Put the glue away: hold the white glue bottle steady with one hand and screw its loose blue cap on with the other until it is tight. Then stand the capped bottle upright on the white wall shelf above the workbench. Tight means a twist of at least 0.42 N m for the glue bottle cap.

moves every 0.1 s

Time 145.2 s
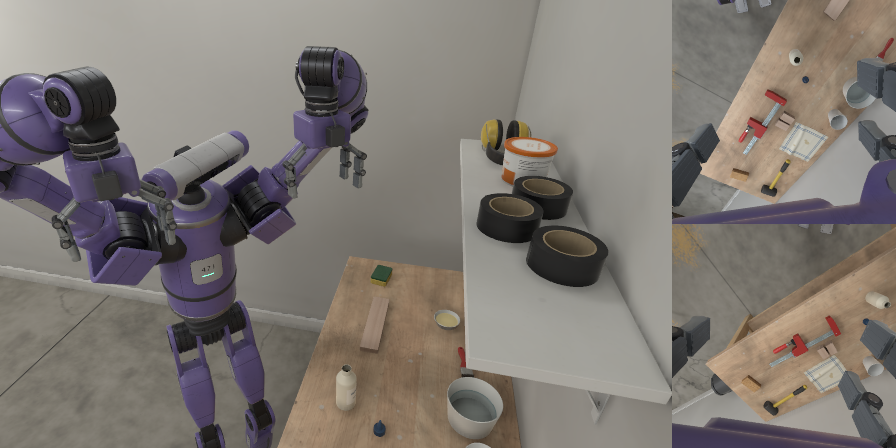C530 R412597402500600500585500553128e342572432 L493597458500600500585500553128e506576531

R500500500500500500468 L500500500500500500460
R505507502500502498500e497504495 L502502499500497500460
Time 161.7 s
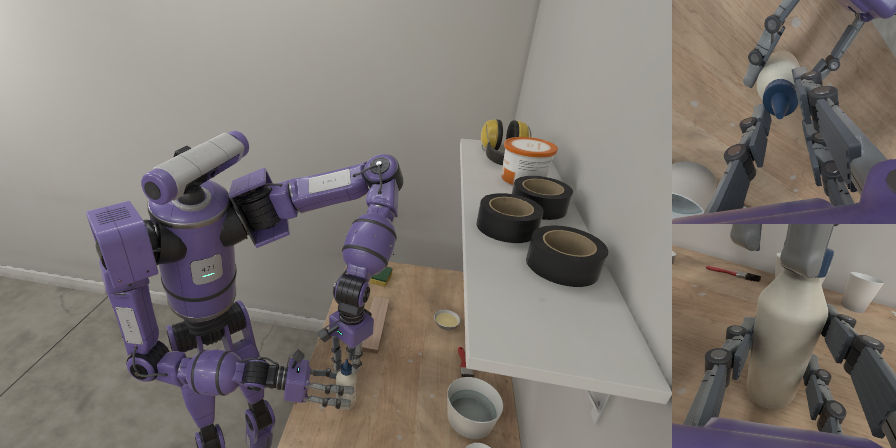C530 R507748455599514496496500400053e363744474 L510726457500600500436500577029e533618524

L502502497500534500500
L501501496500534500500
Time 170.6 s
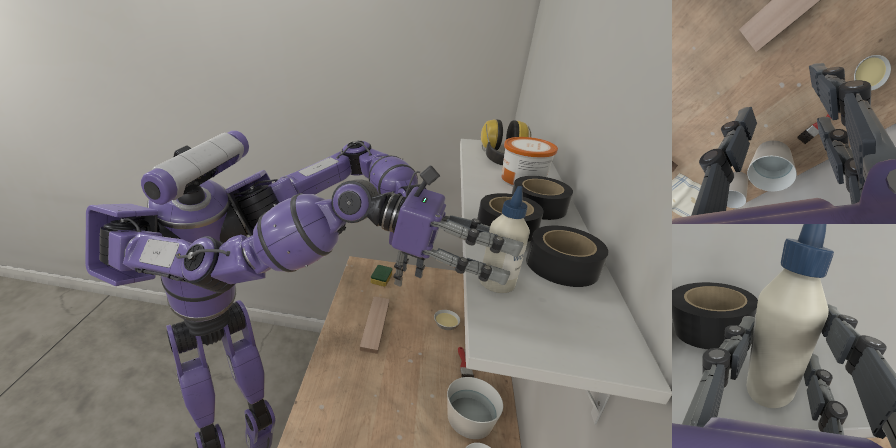C530 R565591392591514461461500408061e438626429 L551688507500600500561500579060e518629584

hold
R500500500
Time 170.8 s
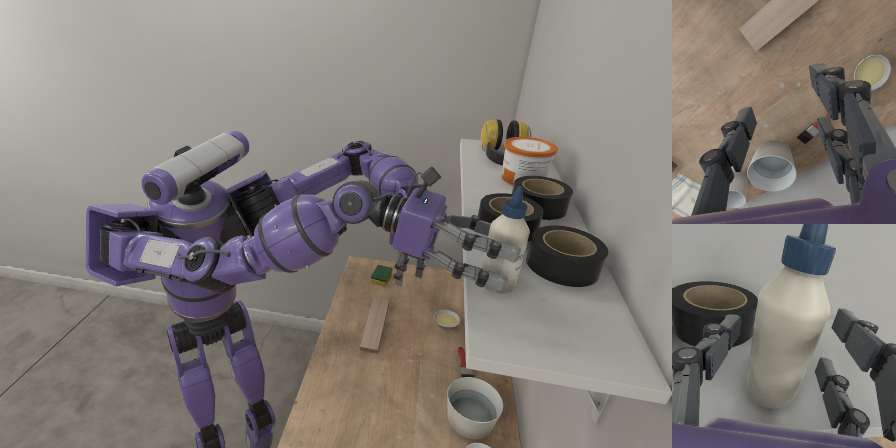C530 R565591392591514461461500408083e438626429 L551688507500600500561500579060e518629584

hold
R497499500
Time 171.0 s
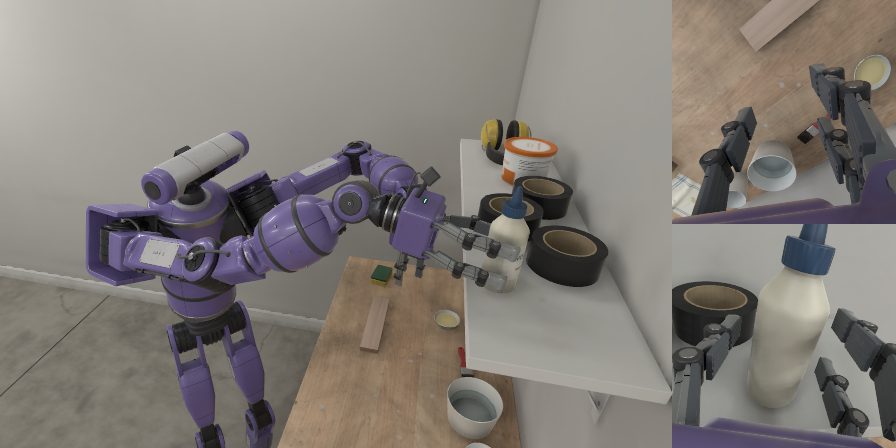C530 R565591392591514461461500408084e438626429 L551688507500600500561500579060e518629584

R489497504
R479496509
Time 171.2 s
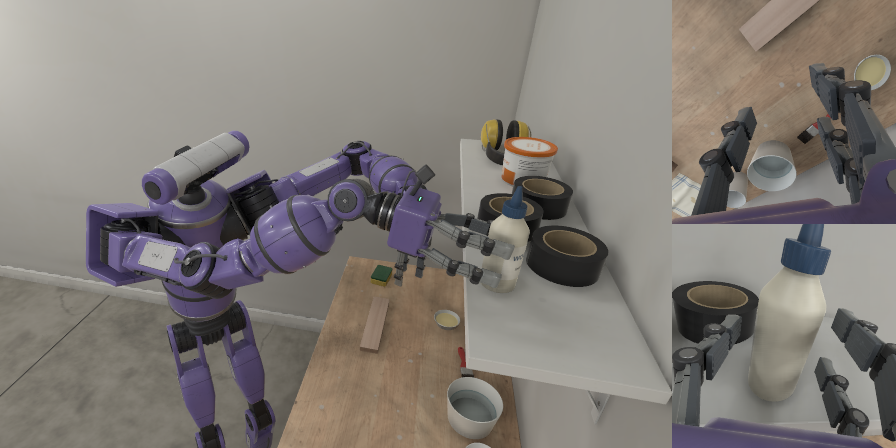C530 R562590393591514461461500408084e437628427 L551688507500600500561500579060e518629584

R468494514
R462492516
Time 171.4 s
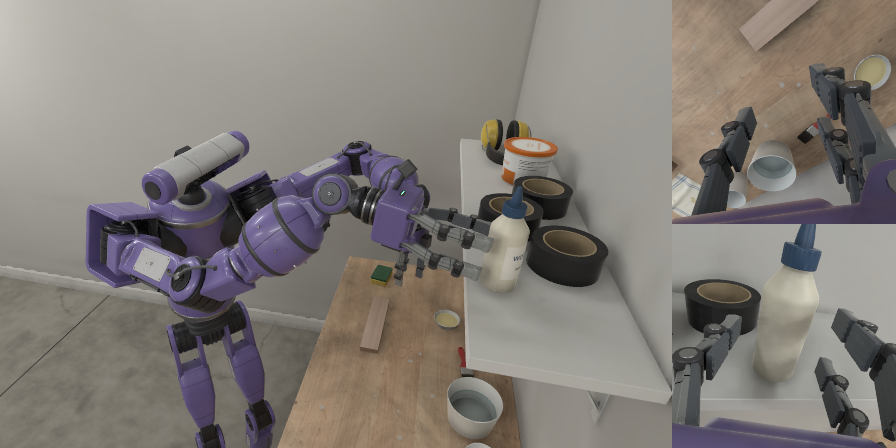C530 R554589396591514461461500408084e433632421 L551688507500600500561500579060e518629584

R462491517
R466492516
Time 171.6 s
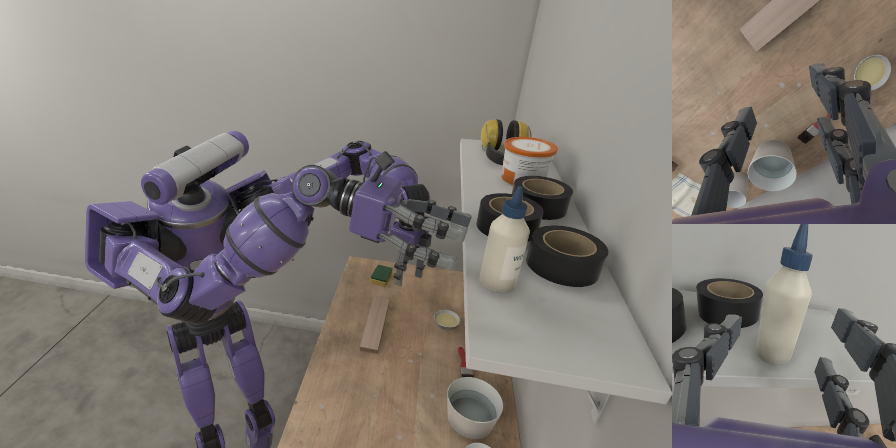C530 R546587400591513461461500408084e429635416 L551688507500600500561500579060e518629584

R473494512
R480496508
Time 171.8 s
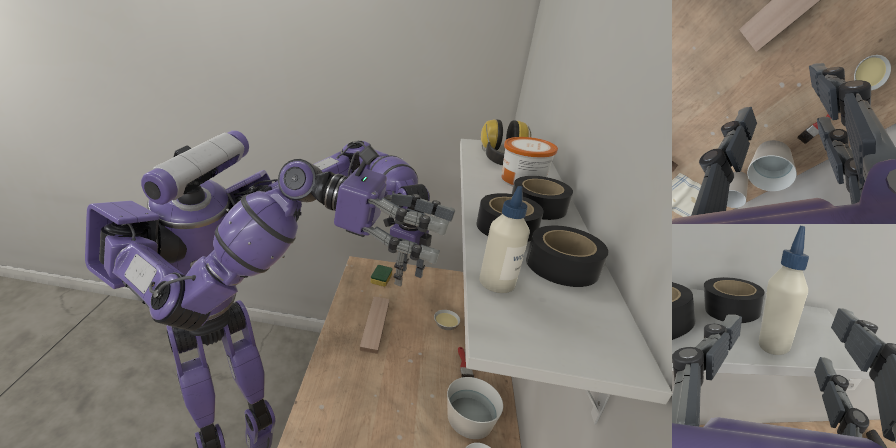C530 R540586402591513461461500408084e426636413 L551688507500600500561500579060e518629584

R489498505
hold
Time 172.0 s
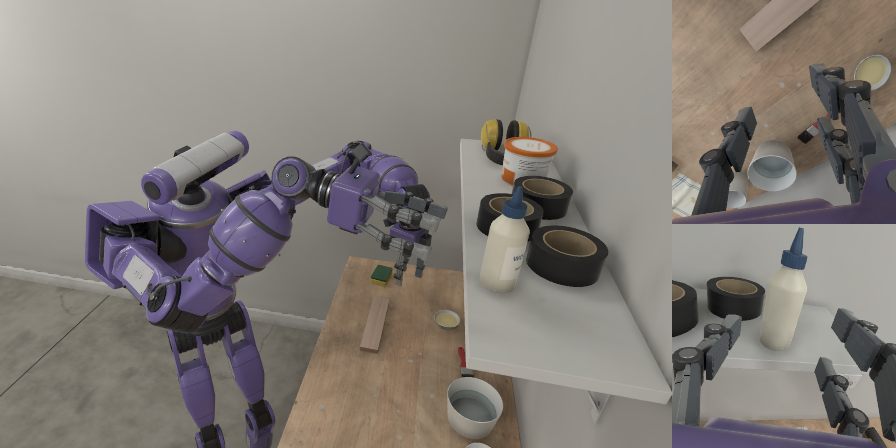C530 R538585403591514461461500408083e425637412 L551688507500600500561500579060e518629584

hold
hold
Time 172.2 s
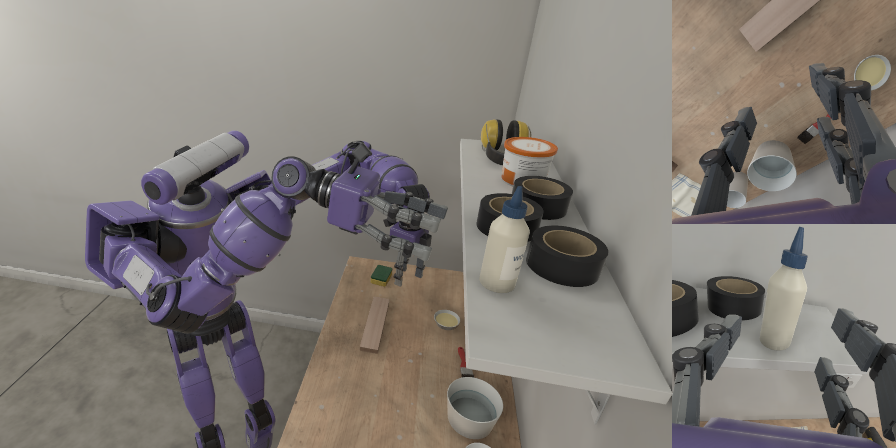C530 R539585403591514461461500408084e425637412 L551688507500600500561500579060e518629584

hold
hold
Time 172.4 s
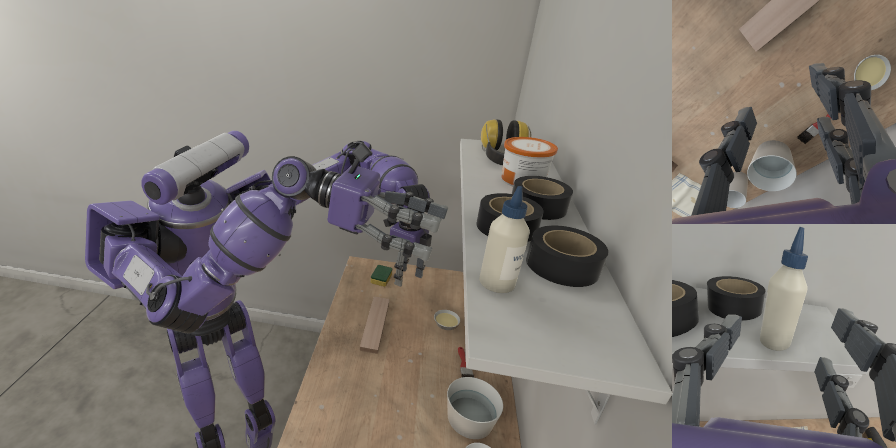C530 R539585403591514461461500408084e425637412 L551688507500600500561500579060e518629584

hold
hold
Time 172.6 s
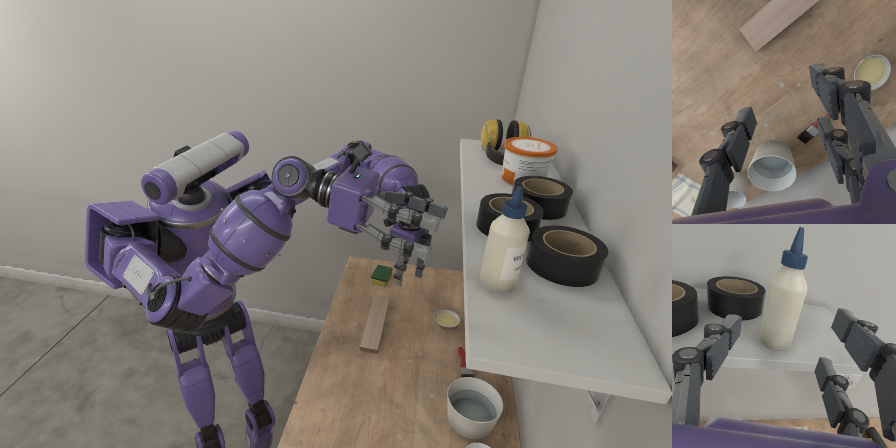C530 R539585403591514461461500408084e425636412 L551688507500600500561500579060e518629584

R500500500
hold
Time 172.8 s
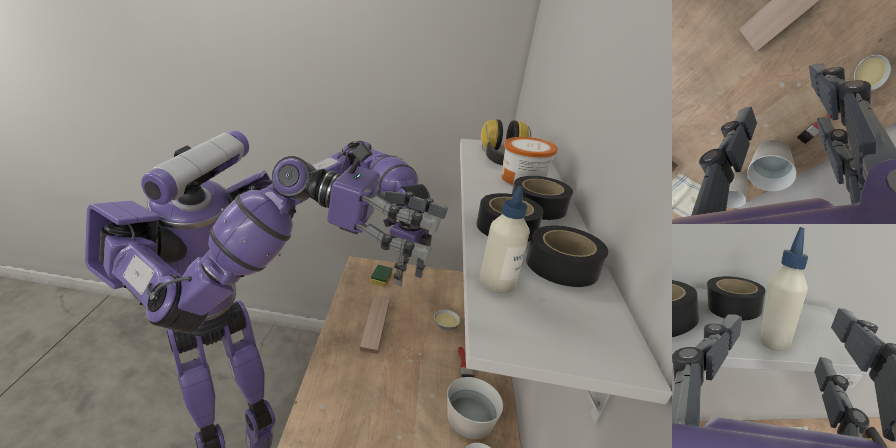C530 R539585403591514461461500408084e425636412 L551688507500600500561500579060e518629584

hold
hold
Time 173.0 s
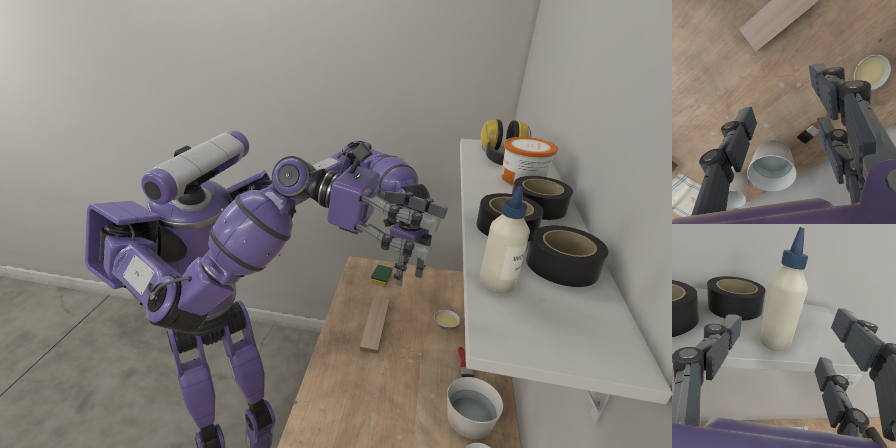C530 R539585403591514461461500408084e425636412 L551688507500600500561500579060e518629584

done
